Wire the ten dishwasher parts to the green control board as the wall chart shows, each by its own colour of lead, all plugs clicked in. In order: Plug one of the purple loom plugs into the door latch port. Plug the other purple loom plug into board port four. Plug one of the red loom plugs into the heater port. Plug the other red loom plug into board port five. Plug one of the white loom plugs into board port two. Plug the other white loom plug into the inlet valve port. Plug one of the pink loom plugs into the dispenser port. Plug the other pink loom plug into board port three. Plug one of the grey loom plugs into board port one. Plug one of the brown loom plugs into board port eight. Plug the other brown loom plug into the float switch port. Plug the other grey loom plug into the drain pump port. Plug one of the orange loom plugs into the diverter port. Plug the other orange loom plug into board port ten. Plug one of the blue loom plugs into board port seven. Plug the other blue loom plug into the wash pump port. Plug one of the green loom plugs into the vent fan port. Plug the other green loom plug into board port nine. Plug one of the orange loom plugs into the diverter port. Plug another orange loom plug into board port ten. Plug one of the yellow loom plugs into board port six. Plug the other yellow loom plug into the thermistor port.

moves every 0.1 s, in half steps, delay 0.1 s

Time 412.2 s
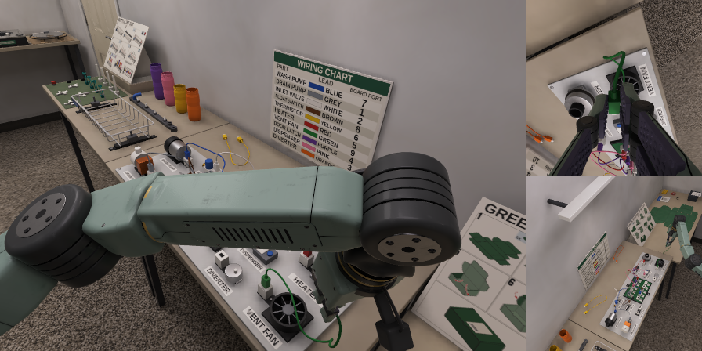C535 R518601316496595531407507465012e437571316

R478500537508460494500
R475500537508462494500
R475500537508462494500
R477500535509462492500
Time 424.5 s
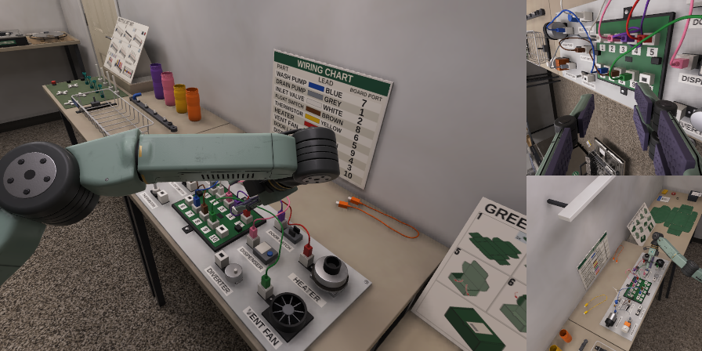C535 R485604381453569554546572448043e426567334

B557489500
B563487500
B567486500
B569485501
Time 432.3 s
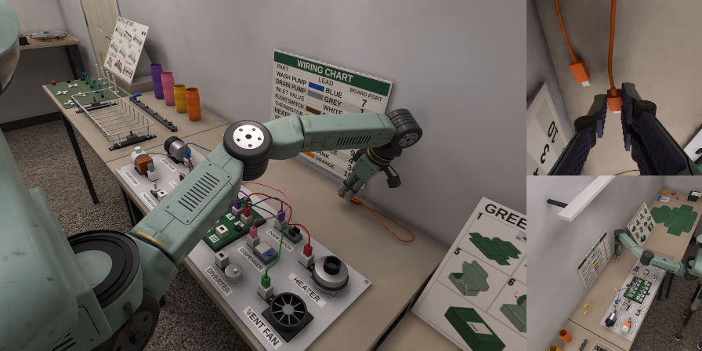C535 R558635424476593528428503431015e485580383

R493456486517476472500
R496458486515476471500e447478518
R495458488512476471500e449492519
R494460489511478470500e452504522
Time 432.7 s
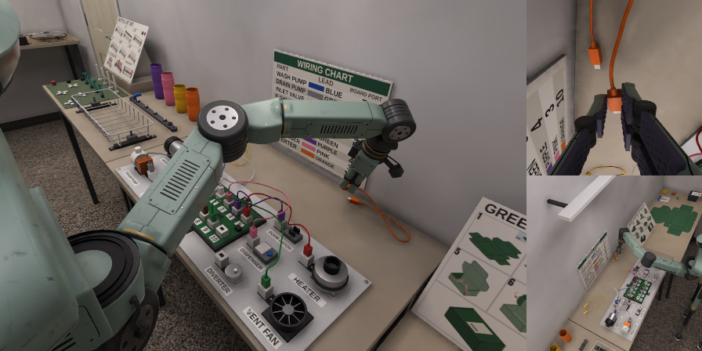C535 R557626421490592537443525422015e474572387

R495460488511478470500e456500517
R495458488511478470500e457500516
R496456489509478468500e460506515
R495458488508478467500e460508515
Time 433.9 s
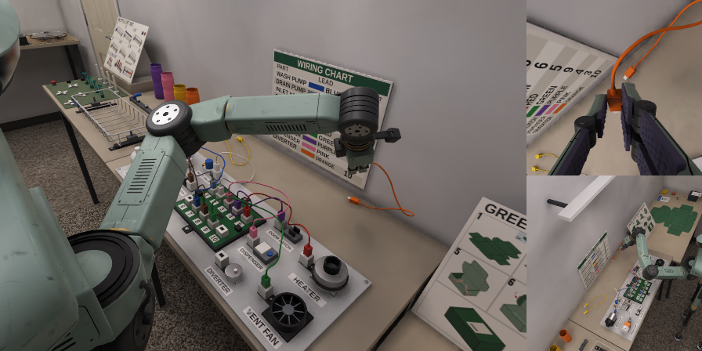C535 R553604407532576557516555418015e447577396

hold
hold
R500500500
B499500500
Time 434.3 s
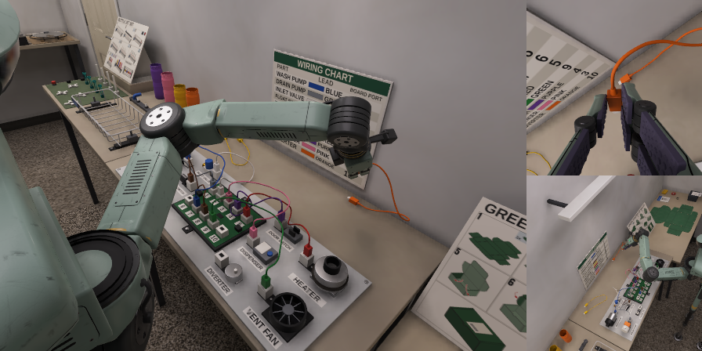C535 R553604405536574558522553418015e446577396

B494502500
B486506500
B475510500
B464514499
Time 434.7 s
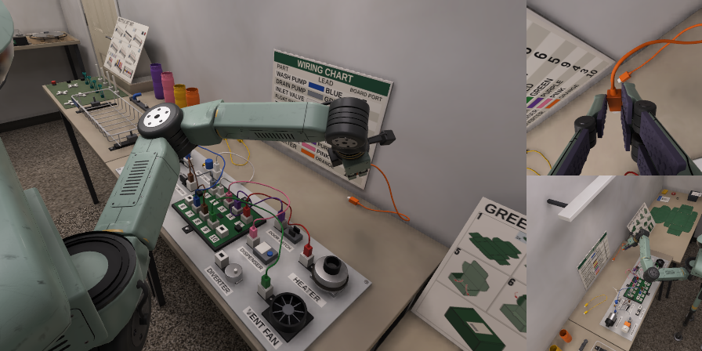C535 R550604404535574557522553418015e444577395

B454517499
B447521499
B441523500
B437525499
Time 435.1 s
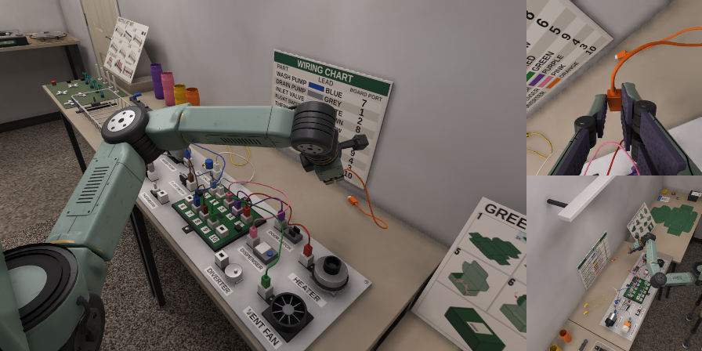C535 R533604398535574558522553418015e427577389

B434525499
B435525499
B435525500
B439524500
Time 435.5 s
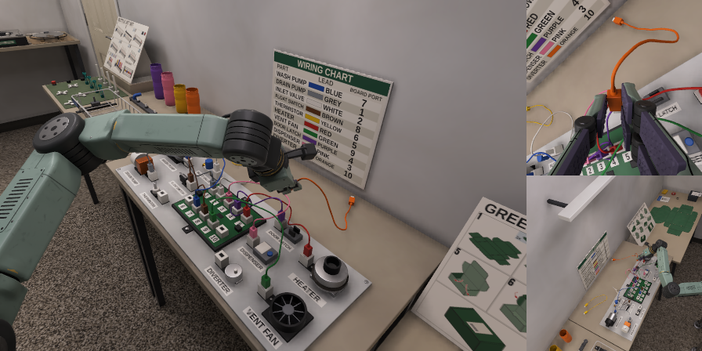C535 R503604386536574557522553418015e393577376

B444522499
B449520499
B457517499
B467513500
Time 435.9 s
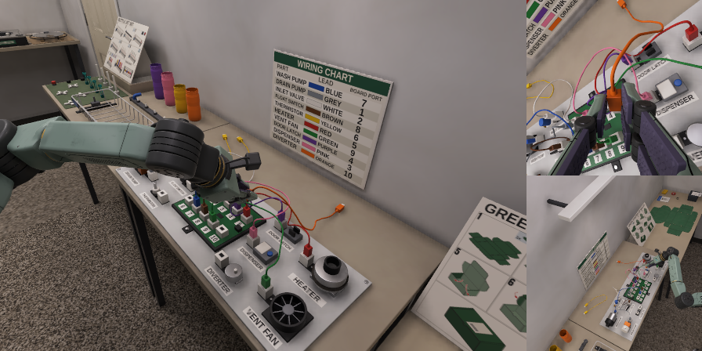C535 R482604379536574557522553418015e376577370

B477509500
B488504500
hold
hold
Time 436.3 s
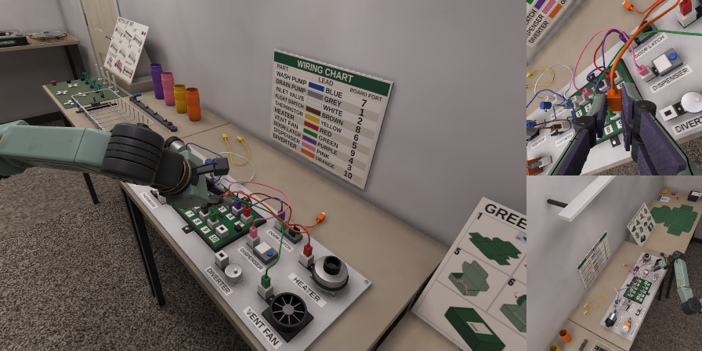C535 R471603375536574557522553418015e365577366

hold
hold
hold
hold
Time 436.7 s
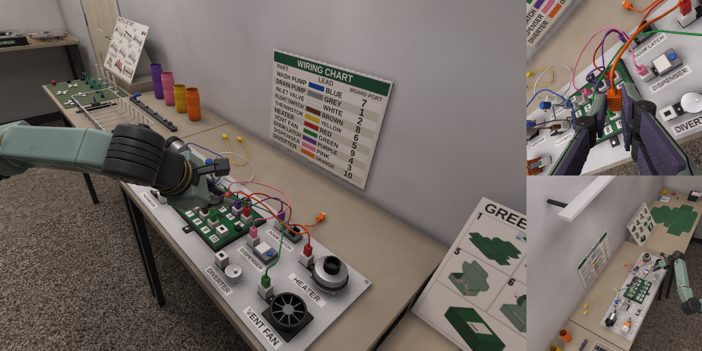C535 R472604375536574557522553418015e366577366

hold
R496504483499494486500
R491512468500488470500
R491524465499484462500
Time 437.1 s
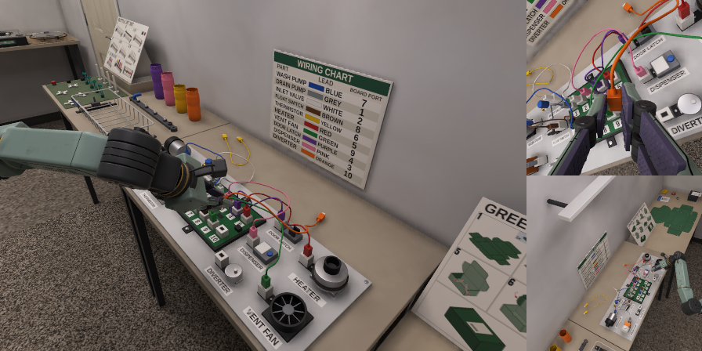C535 R471605371540570559530551419015e363579367

R493532472496486462500
R495540482493486462500
R495546488493488462500
R495546490493488462500
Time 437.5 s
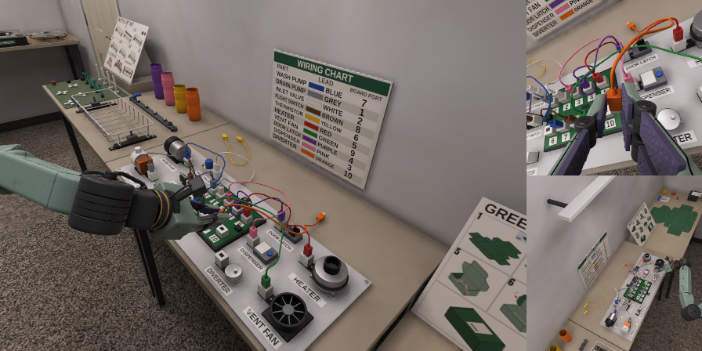C535 R470612367552559562550537422015e358589370

R497550492493490462500
R497564492492490461500
R495576490492492464500
R497552492493496478500
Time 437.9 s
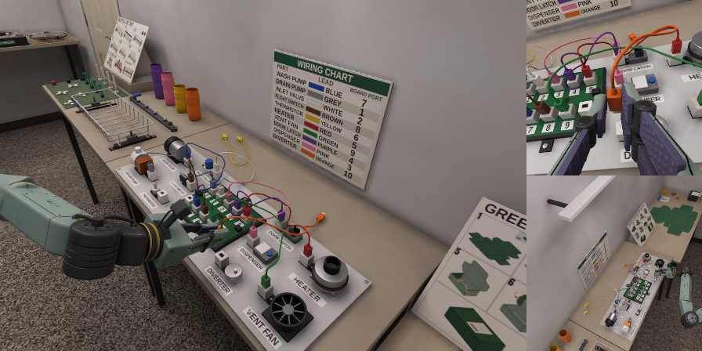C535 R469623366561548563562520424015e354601371

hold
R500500500500500500500
R500500500
hold
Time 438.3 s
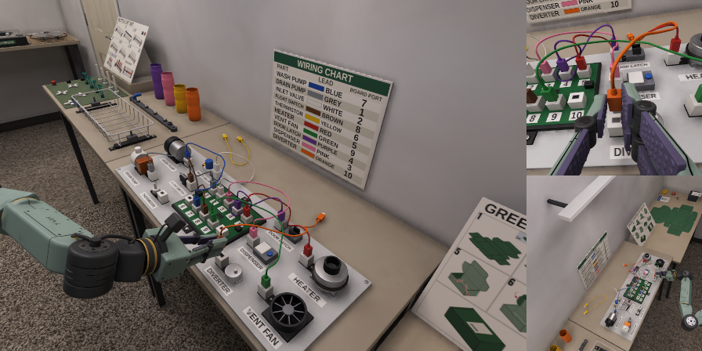C535 R469628365563545563564514425015e352609371

R500502500
R499516504497500497500
R496530507495498496500
R496530507
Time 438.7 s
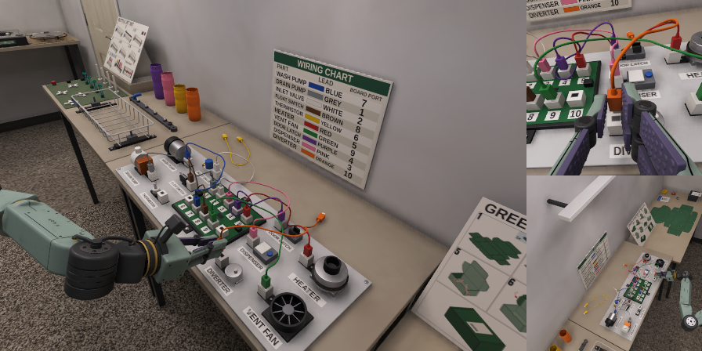C535 R469631366564545562565512425015e351612371

R497520503
R500512500
R500510500
R500512500
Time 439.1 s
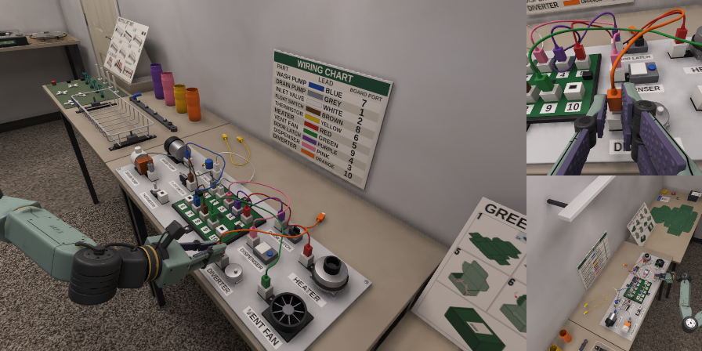C535 R468634366564545562565512425015e350614371

R502516501499500502500
R502522501495500503500
R503526503493498508500
R503526503
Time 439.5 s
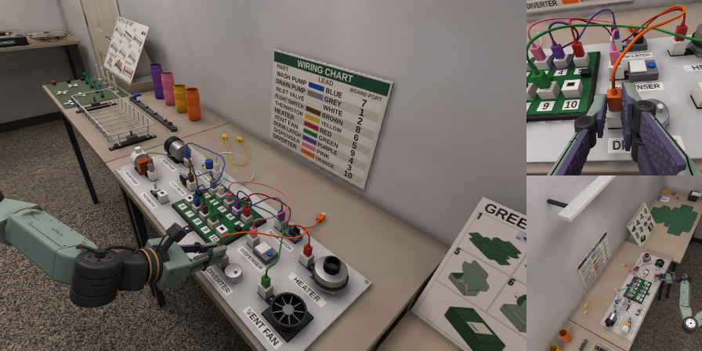C535 R469636366563546562565511425015e351615371

hold
hold
R500510503496500505510
R500504503496500505511
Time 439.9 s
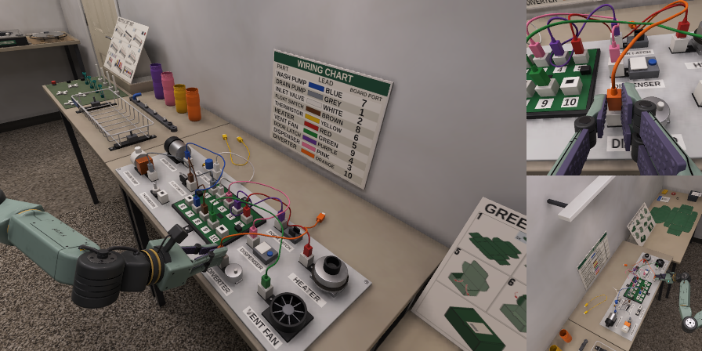C535 R469636366563547562565511425016e351615371

R502492504
hold
hold
R495496496
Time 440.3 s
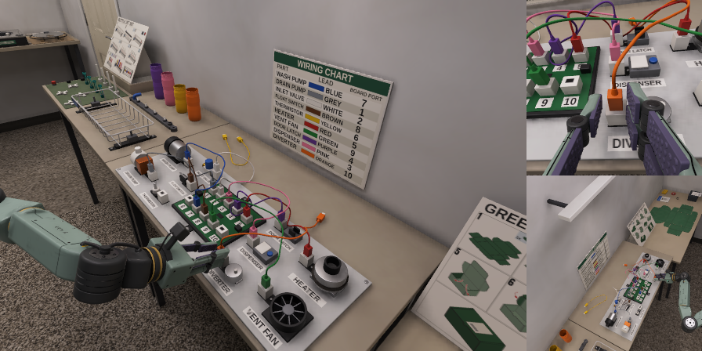C535 R469636366562549561565511425026e351615371

R473480473e487484499
R452460452499502502504e479472500
R459446462494506513500
R483444485489510528500
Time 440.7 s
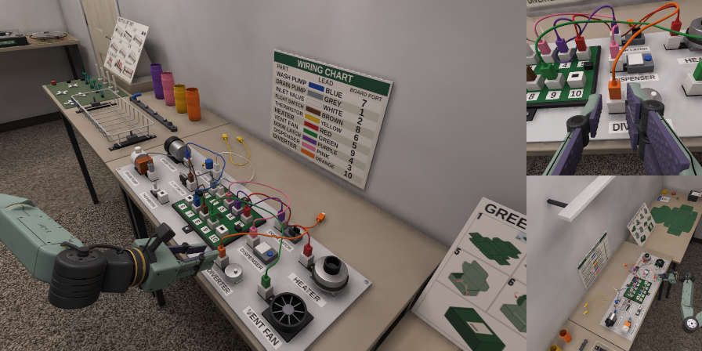C535 R462631360562550560564511424028e349612371

R500442503485512535500
R505440504484514536500
R503438503482516535500
R503442503482516532500
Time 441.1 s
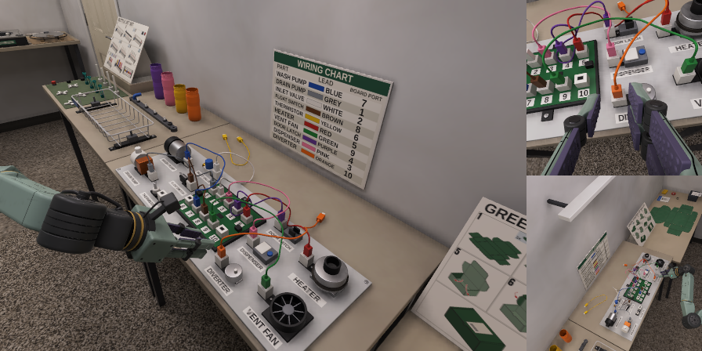C535 R462619360553570549553518417030e351599371

R506444505482516532500
R511446509482518532500
R521450518481520531500
R530462526481518528500
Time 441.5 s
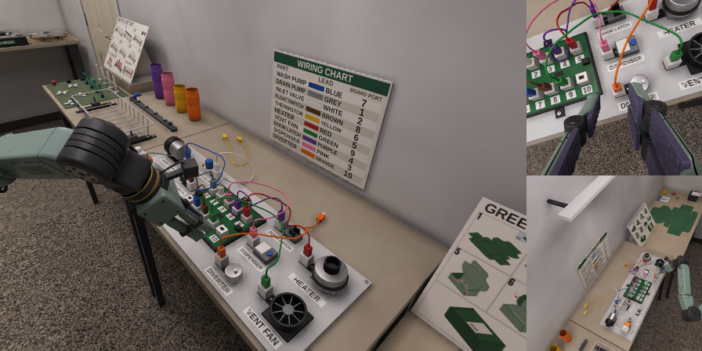C535 R464606362538587530536516408030e361586369

R539476534481520528500
R542490537481520528500
R542500540479520527500
R541504538482518524500e575472475
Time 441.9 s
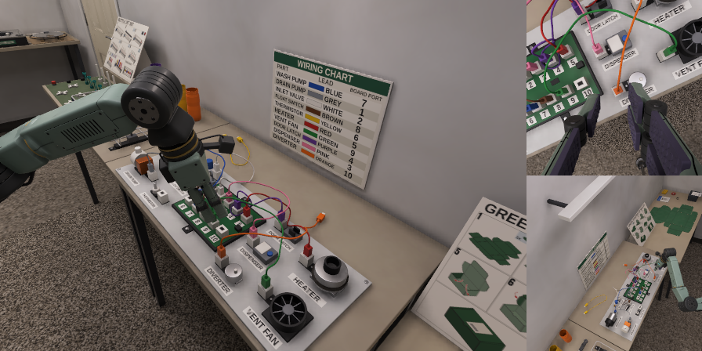C535 R471603368524596514522508403030e372583367

R526504525490512515500e544474480
hold
hold
R500500503501498498500
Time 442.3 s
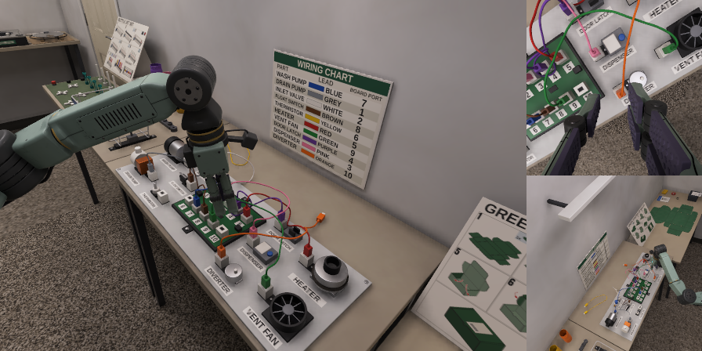C535 R475603372516599505514503401030e383579363

R502500501
hold
hold
hold
B504499500
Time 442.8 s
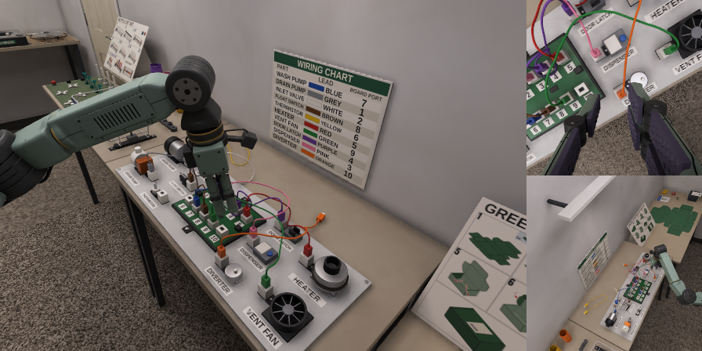C535 R476603373516599505515503401030e383579363

B513498500
B526497500
B540495500
B551493499
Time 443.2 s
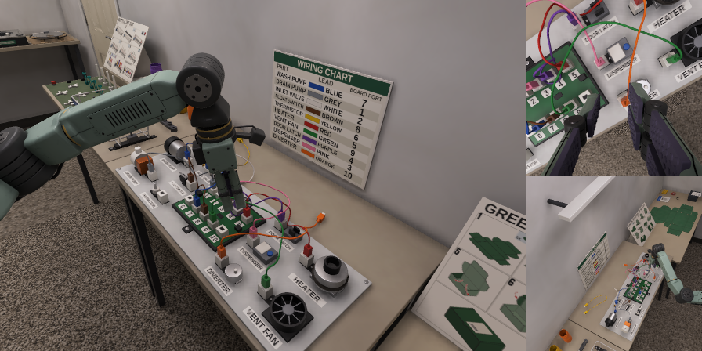C535 R483603378517598506515503401030e390579368

B560492499
B563492499
B564492500
B562492500
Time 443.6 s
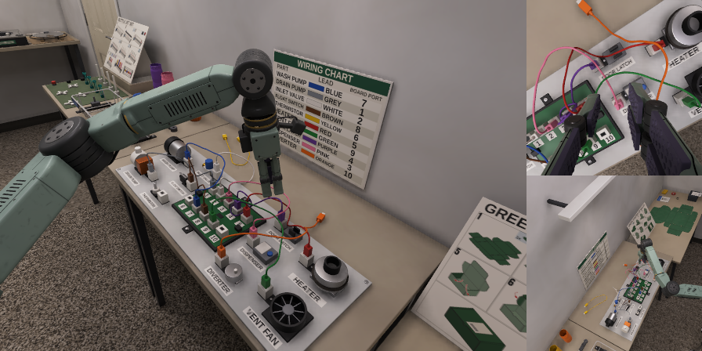C535 R505603391516599505515503401030e412579382

B557492500
B548493500
B534496500
B521498500
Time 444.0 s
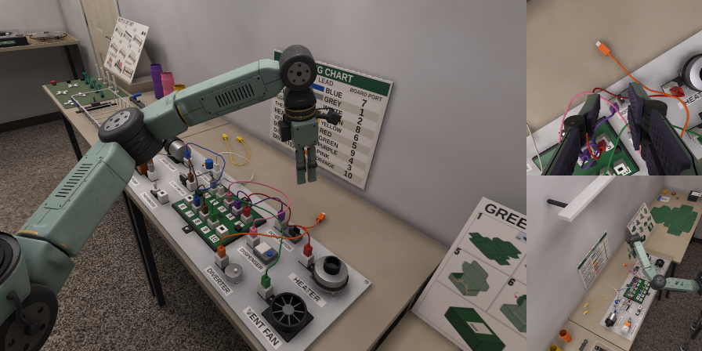C535 R521604402516599505515503401030e427579391

hold
hold
hold
hold
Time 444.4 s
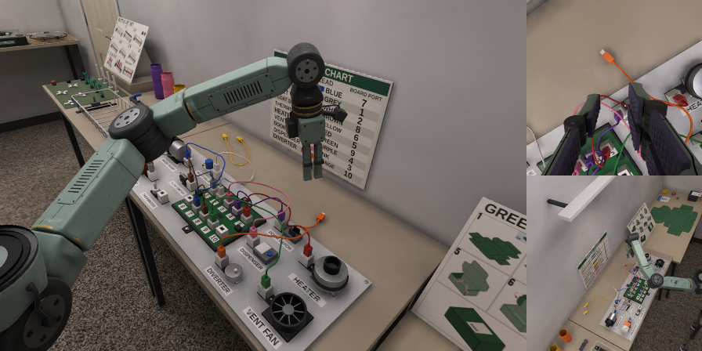C535 R523603403516599505515503401030e431578394

hold
hold
hold
R500496500506538502500
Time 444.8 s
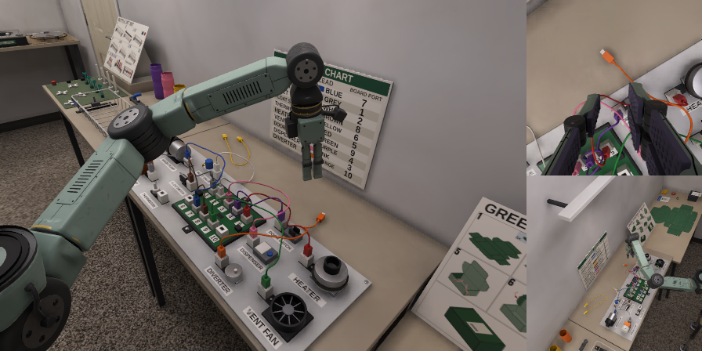C535 R524603404516599505515503401030e431579394

R500496500513576503500
R500498500517594505500
R500500500516594506500
R500500500516596506500
